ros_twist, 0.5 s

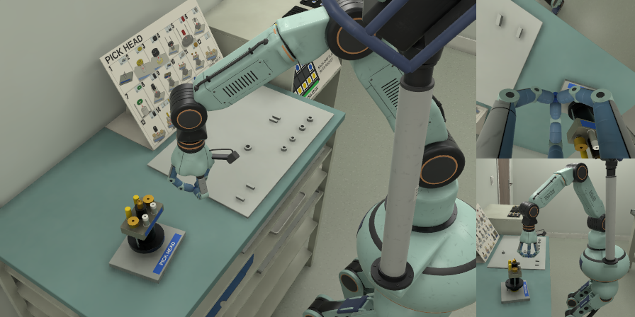R 339 370 138, 0 -1 -100, -19 98 -1, 6, tips 0 -12 132, 10 5 132, -9 5 132. Base. Camera -285 889 1041, 49 -52 -70, -72 -69 1

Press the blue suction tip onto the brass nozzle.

twist: {linear: {x: 0.044, y: 0.191, z: 0.109}, angular: {x: 0.01, y: 0.00, z: -0.47}}
gripper: {position: 0.000}
thumb: {thumb_x: 0.000, thumb_y: 0.000, thumb_z: -0.002}
index: {index_x: 0.000, index_y: -0.002, index_z: -0.002}
middle: {middle_x: 0.002, middle_y: 0.000, middle_z: -0.003}
cmd_vel: {linear: {x: 0.000, y: 0.000}, angular: {z: 0.000}}
